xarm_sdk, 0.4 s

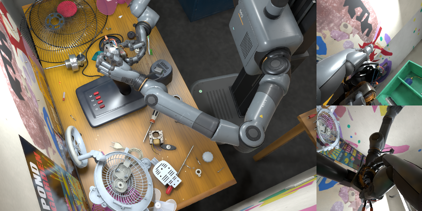R 635 22 353, 92 36 12, -38 89 24, 69, tips 16 5 124, 28 91 125, 6 91 125, -13 41 61. L 669 39 412, 16 -99 1, -95 -16 -27, 0, tips 67 -95 79, 27 -81 104, 6 -85 111, -16 -79 105. Base. Camera 675 656 1384, -12 -36 -93, -98 22 4
right.set_servo_cartesian([635.1, 22.2, 353.2, 62.8, 74.5, 85.2])
right.set_gripper_position(612)
right.move_thumb(16.1, 5.4, 124.1)
right.move_index(27.6, 91.1, 125.1)
right.move_middle(5.6, 91.0, 124.6)
right.move_ring(-13.3, 40.8, 61.5)
left.set_servo_cartesian([668.7, 38.6, 412.3, -87.9, -74.6, -172.7])
left.set_gripper_position(0)
left.move_thumb(66.9, -94.7, 79.3)
left.move_index(27.2, -80.8, 104.4)
left.move_middle(5.6, -84.6, 110.9)
left.move_ring(-15.8, -78.7, 105.4)
base.move(0.0, 0.0, 0.0)

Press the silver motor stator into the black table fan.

right.set_servo_cartesian([630.0, 22.4, 354.1, 59.5, 75.1, 81.6])
right.set_gripper_position(480)
right.move_thumb(20.6, 56.2, 111.1)
right.move_index(25.6, 64.3, 123.1)
right.move_middle(5.6, 64.1, 118.7)
right.move_ring(-13.3, 41.8, 57.6)
left.set_servo_cartesian([668.6, 38.7, 412.4, -87.9, -74.6, -172.7])
left.move_thumb(66.7, -95.2, 79.1)
left.move_index(27.5, -81.5, 104.7)
left.move_middle(5.6, -85.0, 110.8)
left.move_ring(-15.7, -78.8, 106.1)
